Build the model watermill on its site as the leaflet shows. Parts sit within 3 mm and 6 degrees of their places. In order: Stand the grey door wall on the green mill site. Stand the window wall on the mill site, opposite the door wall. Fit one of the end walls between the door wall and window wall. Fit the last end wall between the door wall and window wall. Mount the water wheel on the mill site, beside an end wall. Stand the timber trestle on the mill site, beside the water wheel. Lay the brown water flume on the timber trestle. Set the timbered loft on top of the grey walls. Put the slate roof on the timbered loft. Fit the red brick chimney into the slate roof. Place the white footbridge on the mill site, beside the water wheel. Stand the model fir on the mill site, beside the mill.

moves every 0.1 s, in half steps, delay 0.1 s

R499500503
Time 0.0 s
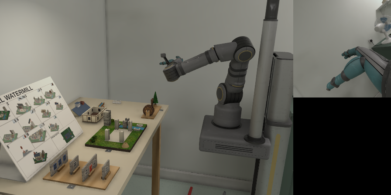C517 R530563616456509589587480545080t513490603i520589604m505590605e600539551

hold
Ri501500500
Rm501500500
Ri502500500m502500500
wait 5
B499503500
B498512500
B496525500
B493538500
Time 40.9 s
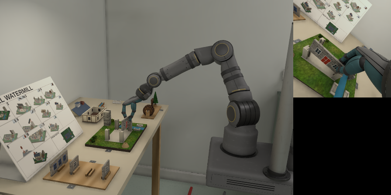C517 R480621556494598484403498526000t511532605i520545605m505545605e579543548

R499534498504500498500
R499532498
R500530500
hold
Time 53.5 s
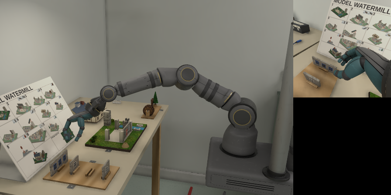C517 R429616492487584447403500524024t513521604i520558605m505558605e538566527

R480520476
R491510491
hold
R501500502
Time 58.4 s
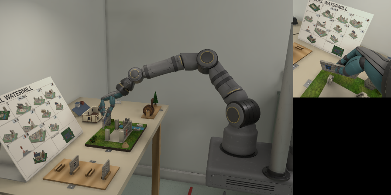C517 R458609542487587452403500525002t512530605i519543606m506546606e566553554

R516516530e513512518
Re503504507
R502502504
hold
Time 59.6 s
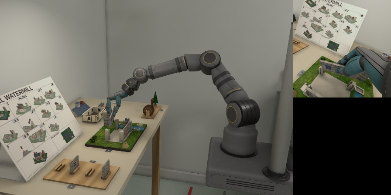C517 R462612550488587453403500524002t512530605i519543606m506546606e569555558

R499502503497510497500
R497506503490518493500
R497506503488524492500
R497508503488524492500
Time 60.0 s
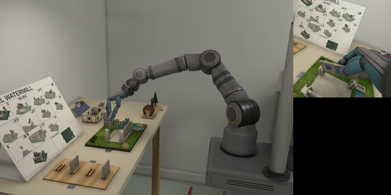C517 R461613550486586450405504532002t512530605i519543606m506546606e569554557

R498506501491518495500
R498506501
R500508500
R500510500
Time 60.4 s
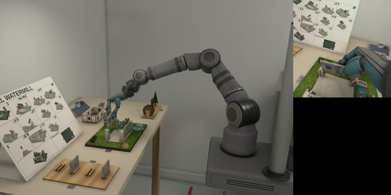C517 R461613550484584448408507539002t512530605i519543606m506546606e568553555

R500510500
R500508500
R499504498
R500502496
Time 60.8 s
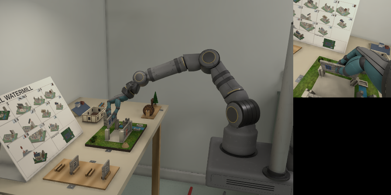C517 R461615550484584448408507539002t512530605i519543606m506546606e568553556

R498502496498500501500
R500502500495500502500
R501504502492500501500
R502506504490500502500
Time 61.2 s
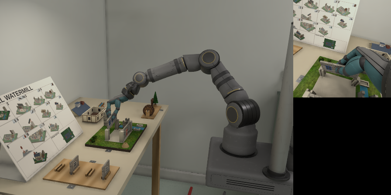C517 R461616549484583447408507539002t512530605i519543606m506546605e568554556

R500508504490500502500
R501508506492500501500
R500506504
R501504502498500501500
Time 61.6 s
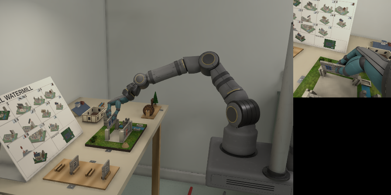C517 R461617550483580442408508539002t512530605i519543606m506546605e569557559

hold
hold
hold
R500512500498500501500
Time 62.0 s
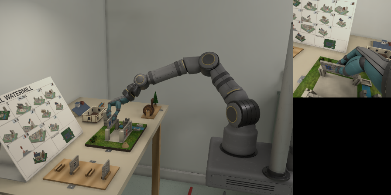C517 R461617550482580442408508539002t512530605i519543606m506546605e569557560

R501526502496500502500
R501540502494500501500
R501542502494500501500
R501536502
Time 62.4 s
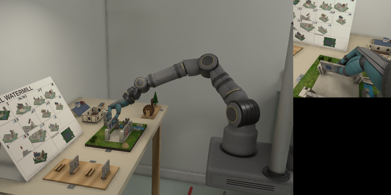C517 R461622550482578440408508539002t512530605i519543606m506546605e569559561

R501528502498500501500
R501520502
R500516500
R500510500
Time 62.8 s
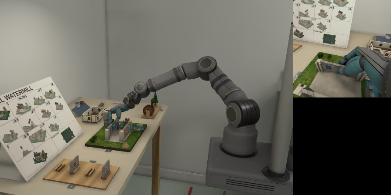C517 R461627551482577439408509538002t512530605i519543606m506546605e568562563

hold
R500502500
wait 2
Rt501502499
Rt499500500i500501500m500500501
Rt500499500m500501500
Rt500498500i500502501m500502500
Rt500498500i500505501m500503499
Rt500497500m500504500
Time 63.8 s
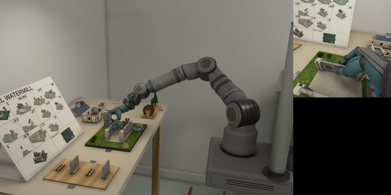C517 R461628551482577439408509538004t512528605i519543606m506547606e568563564

Rt500494500i500512500m500507500
Rt500497500i500512499m500505500
Ri501508499
Rt501501500i501503499
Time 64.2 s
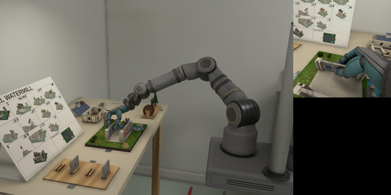C517 R461628550482577439408509538015t512524605i519551606m506553605e568563564

hold
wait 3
R502486510t500496500i500504500m500504500
R505474520
R509460525i500503500
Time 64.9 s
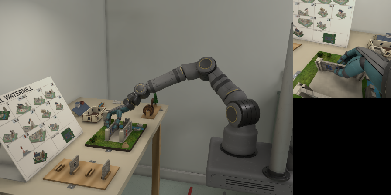C517 R461628551482577439408509538017t513524605i520555605m506554605e568563564

R509456516500498500500
R510454482
R509456443503496501500
R510464401505494502500
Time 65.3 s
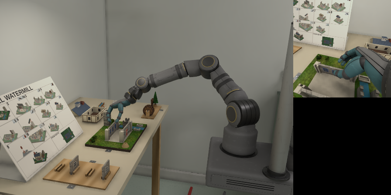C517 R463620553482577439408508538024t513521605i520558605m506558605e570560563

R509470380508492503500
R508476367509492500500
R509482364509494500500
R508488362509494500500
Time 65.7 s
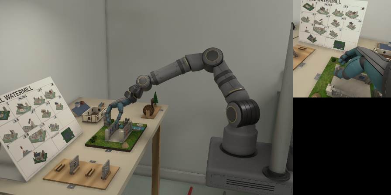C517 R464615534483579442406506535024t513521605i520558605m506558605e571550555

R509490364508492503500
R509494364507492501500
R509496364507492501500
R508500362507494501500
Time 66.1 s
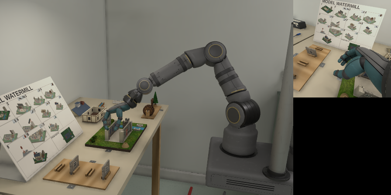C517 R465613510485582445405503531024t513521605i520558605m506558605e569542541

R506504363508492503500
R506510368508494503500
R505518379507494501500
R503522404505496502500
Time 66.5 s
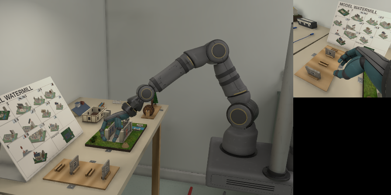C517 R466614487486585449404501527024t513521605i520558605m506558605e565539525

R503524433
R502518466
hold
hold
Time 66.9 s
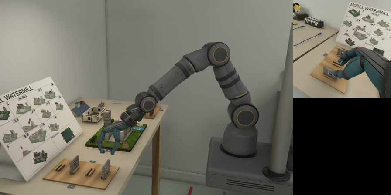C517 R467618473487586450403500525024t513521605i520558605m506558605e563539514

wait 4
R499500503
hold
hold
R499514492
R495528485
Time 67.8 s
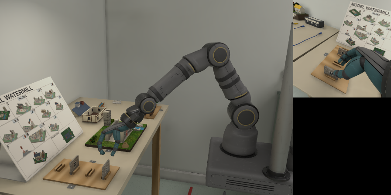C517 R467618473487586450403500525024t513521605i520558605m506558605e563539513

R495538478
R493538479
R495534480
R495528485
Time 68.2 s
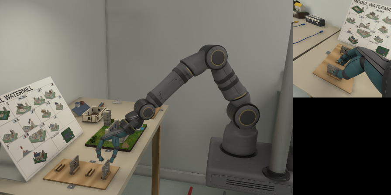C517 R466624469487586450403500525024t513521605i520558605m506558605e559541510

R498518490
hold
hold
hold
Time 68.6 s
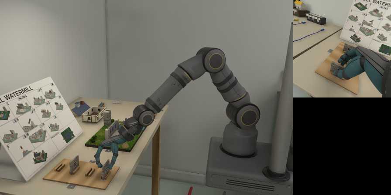C517 R465628467487586450403500525024t513521605i520558605m506558605e557543507

Rt500505500i500497500m500497500
Rt500508500i500495500m500495500
Ri500495500m500495500
Rt500507500i500495500m500495500
Rt500506500i500495500m500495500
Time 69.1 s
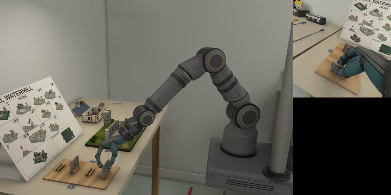C517 R465628467487586450403500525014t513527605i520554605m506554605e557543507

Rt500506500i500495500m500495500
Rt500506500i500494500m500495500
Rt500505500i500494500m500495500
Rt500504499i500497500m500499500
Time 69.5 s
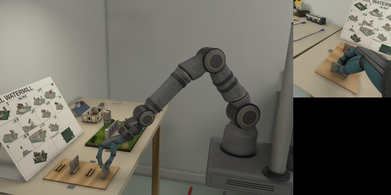C517 R465628467487586450403500525003t513533605i520548606m506548606e557543507

Rt500506498i499499499m499499499
R501498502
R501486502
R500470504i500498499m500498499
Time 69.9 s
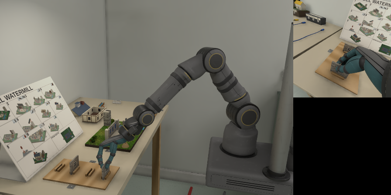C517 R465628467487586450403500525001t513534605i520548606m505548606e557543507

R500458520500506500500
R502454539500514500500
R505458559502526499500
R507462574504536498500
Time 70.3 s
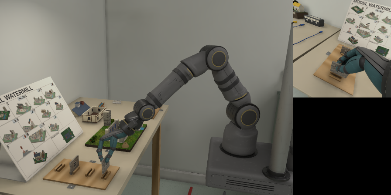C517 R465622470485586451404500528001t512534605i520548606m505548606e561541508

R507468584504542498500
R507470589504546498500
R506474592504546498500e534492474
R506476592504548498500
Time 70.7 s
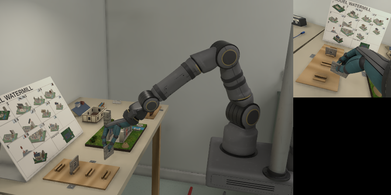C517 R467616483475587457413500549001t512534605i520548606m505548606e569537502

R504478592504548498500
R504480592503546497500
R504482592503546497500
R506484592503546497500
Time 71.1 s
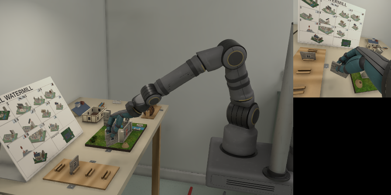C517 R468612501465588468433500574001t512534605i520548606m505548606e573536499

R505484590503546497500
R505486590503546497500
R504488592503546497500
R504490592503546497500
